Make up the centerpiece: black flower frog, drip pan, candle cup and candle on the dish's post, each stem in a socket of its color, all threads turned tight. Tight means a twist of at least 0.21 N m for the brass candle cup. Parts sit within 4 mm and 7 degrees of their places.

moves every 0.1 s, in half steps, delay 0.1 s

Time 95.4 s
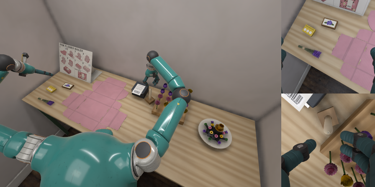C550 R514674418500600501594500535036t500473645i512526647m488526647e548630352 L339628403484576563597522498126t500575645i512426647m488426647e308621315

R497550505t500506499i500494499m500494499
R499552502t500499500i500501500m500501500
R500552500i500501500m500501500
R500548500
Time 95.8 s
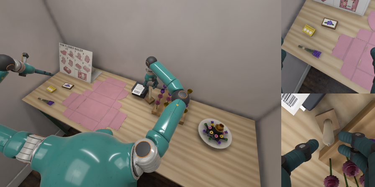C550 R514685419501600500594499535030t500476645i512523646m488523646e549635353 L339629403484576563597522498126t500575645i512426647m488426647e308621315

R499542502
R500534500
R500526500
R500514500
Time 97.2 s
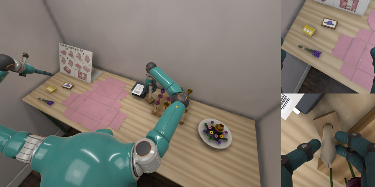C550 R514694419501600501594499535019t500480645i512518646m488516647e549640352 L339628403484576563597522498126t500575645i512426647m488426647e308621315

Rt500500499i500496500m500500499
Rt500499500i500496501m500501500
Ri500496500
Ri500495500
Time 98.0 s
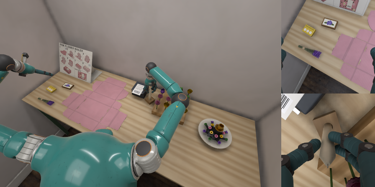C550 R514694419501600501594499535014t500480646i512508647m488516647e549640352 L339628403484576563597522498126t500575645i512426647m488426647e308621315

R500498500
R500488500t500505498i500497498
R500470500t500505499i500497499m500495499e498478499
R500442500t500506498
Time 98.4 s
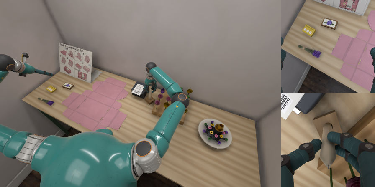C550 R514693419501600500594499535012t500482645i512507646m488515646e549640352 L339628403484576563597522498126t500575645i512426647m488426647e308621315

R501420498503498499500i500497499
R501406498506498499500m500494498
R500396500510500500500
R498394499513500499500t500506498i500496498m500493497
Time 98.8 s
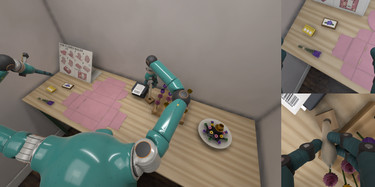C550 R514675419501600504593498536011t500483645i512507646m488515647e549629352 L339628403484576563597522498126t500575645i512426647m488426647e308621315

R499396497516500499500m500492497
R499402497516500499500t500508497i500495498e501450488
R501412498513500499500i500496499
R501436498507500500500
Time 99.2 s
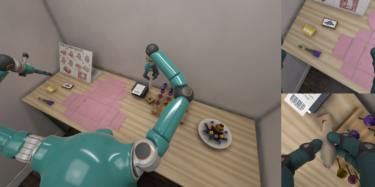C550 R514655419502599514593494536010t500483645i512506645m488515646e549622350 L339628403484576563597522498126t500575645i512426647m488426647e308621315

R500462500503500499500
R500484500
hold
R500500500
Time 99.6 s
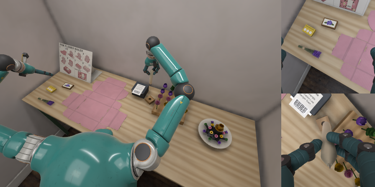C550 R514646418502599517593492535010t500483645i512506646m488515646e548617349 L339629403484576563597522498126t500575645i512426647m488426647e308621315

hold
hold
B497496500
B491489500
R502500497502500501500 B485482500
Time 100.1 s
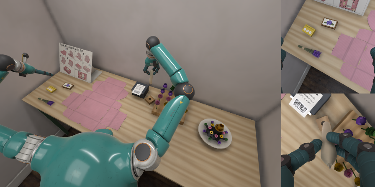C550 R515646418502599517593492536010t500483645i512506646m488515646e549617349 L339629403484576563598522498126t500575645i512426647m488426647e309621315

B480475501
B477470501
B474468501
B474467501
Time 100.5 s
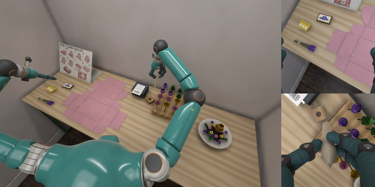C550 R525646408502598518593492536010t500483645i512506646m488515646e558617340 L350628392484576563598522498126t500575645i512426647m488426647e318621305

B474468501
B476470501
B480475501
B485481500
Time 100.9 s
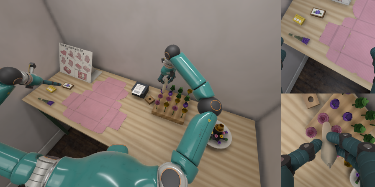C550 R538646395501598518593492536010t500483645i512506646m488515646e573617326 L363628378484576563597522498126t500575645i512426647m488426647e333621290

B490488500
hold
hold
hold
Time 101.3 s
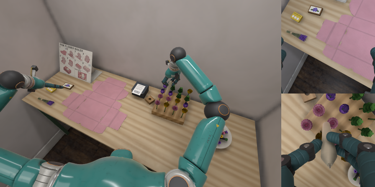C550 R541646392501598518593492536010t500483645i512506646m488515646e576617323 L366628376484576563597522498126t500575645i512426647m488426647e336621287

hold
hold
hold
Ri500498499m500491497
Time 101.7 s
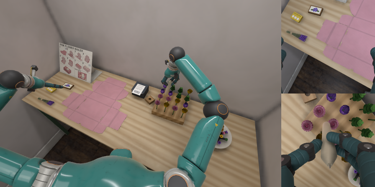C550 R541646392502598518593492536010t500483645i512506646m488515646e575617323 L365628376484576563598522498126t500575645i512426647m488426647e336621288

hold
hold
hold
R505500496
R514500490500502500500
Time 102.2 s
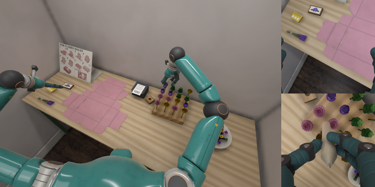C550 R541646392502598518593492536010t500483645i512506646m488514646e576617323 L365628376484576563598522498126t500575645i512426647m488426647e336621288

R540502474499508502500e536492469
R569506456496512502500e555488448
R589508442495514504500e565498438
R595506437495516504500e564504432
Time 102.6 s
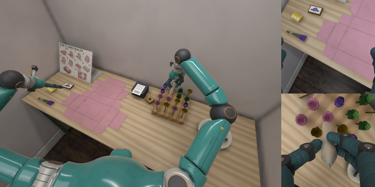C550 R551647385502599516595493530010t500483645i512506646m488514646e586616313 L365628376484576563598522498126t500575645i512426647m488426647e336621288

R595508437493518503500e558506430
R595506437493518503500e549500432
R596510438492520504500e544500429
R596510438493520503500
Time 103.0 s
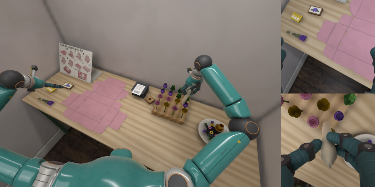C550 R569648373501599512598496519010t500483645i512506646m488514646e595617301 L365628376484576563598522498126t500575645i512426647m488426647e336621288

R595508437493520503500
R595510437492520502500
R596508438492520502500
R595510437492518502500
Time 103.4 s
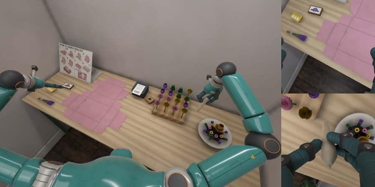C550 R590650360500600507600499504010t500483645i512506646m488514646e603617286 L365628376484576563598522498126t500575645i512426647m488426647e336621288

R595510437494518501500
R594512438494518501500
R587514444494516501500
R576518450496512499500
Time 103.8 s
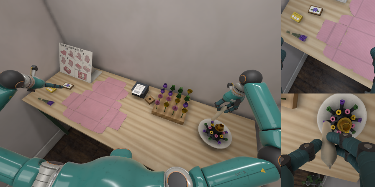C550 R611652346500600502600501490010t500483645i512506646m488514646e606617273 L365628376484576563598522498126t500575645i512426647m488426647e336621288

R549514468
R522508486498504499500
R504504498
R500502500
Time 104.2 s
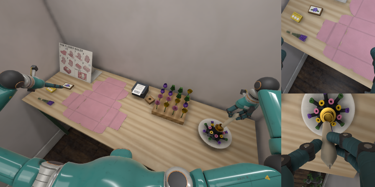C550 R622656339500600500599500484010t500483645i512506646m488514646e607616268 L365628376484576563598522498126t500575645i512426647m488426647e336621288

hold
hold
R499504504
R499510509499500497500t500507498i500499500m500490496
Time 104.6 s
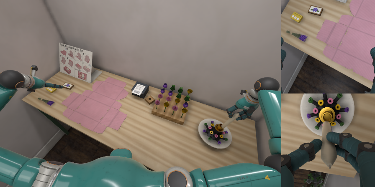C550 R622656339500600500599500484010t500483645i512506646m488514646e607616268 L365628376484576563598522498126t500575645i512426647m488426647e336621288

R500516514500500493500
R500518514501500491500
R499518512
R500518507
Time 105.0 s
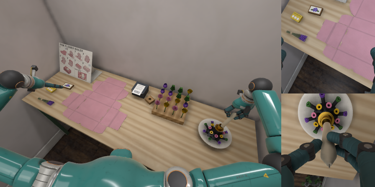C550 R622660342505600500599496484010t500483645i512506646m488514646e607617269 L365628376484576563598522498126t500575645i512426647m488426647e336621288

R501516503
R500516500
hold
hold
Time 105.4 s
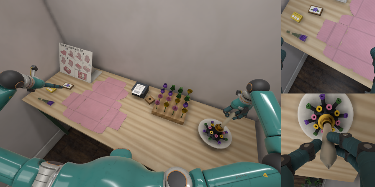C550 R622661342505600501599496484010t500483645i512506646m488514646e607617269 L365629376484576563598522498126t500575645i512426647m488426647e336621288

hold
R501500498
R501492498
R501486498
R500480500
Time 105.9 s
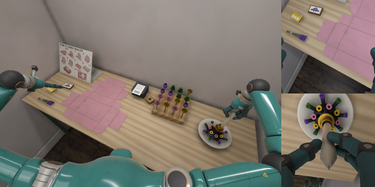C550 R622661342504600500599496484010t500483645i512506646m488514646e607618269 L365629376484576563597522498126t500575645i512426647m488426647e336621288

hold
hold
R500500500
hold
hold
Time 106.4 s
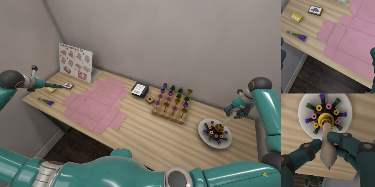C550 R622658342504600501599496484010t500483645i512506646m488514646e607617270 L365628376484576563598522498126t500575645i512426647m488426647e336621288

R500502500
R502506501503500499500
R502510501504500501500
R500512500503500502500
R500514500
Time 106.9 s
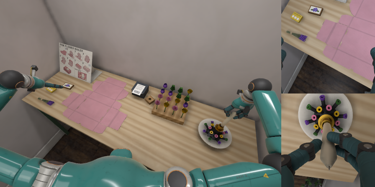C550 R622660342504600503599496484010t500483645i512506646m488514646e607617269 L365628376484576563598522498126t500575645i512426647m488426647e336621288

R500514500
R500512500
R500508500
R500504500
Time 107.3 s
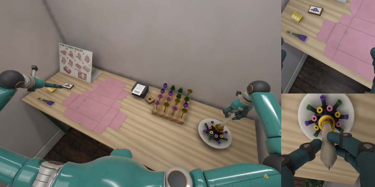C550 R622662342504600503599497484010t500483645i512506646m488514646e607617268 L365628376484576563598522498126t500575645i512426647m488426647e336621288

hold
hold
R501508498502500501500
R502516497504500501500
R502520497
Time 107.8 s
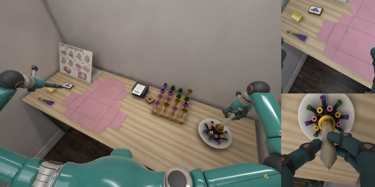C550 R622663342503600503599497484010t500483645i512506646m488514646e607617268 L365628376484576563598522498126t500575645i512426647m488426647e336621288

R500518500
hold
hold
R498500499
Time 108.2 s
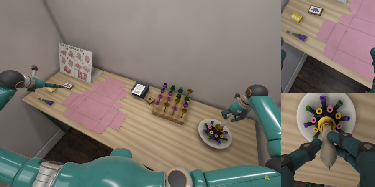C550 R623667342503600505599497484010t500483645i512506646m488514646e607617266 L365628376484576563598522498126t500575645i512426647m488426647e336621288

hold
hold
Rt500506498m500494498
Rt500502499i500499499m500498499
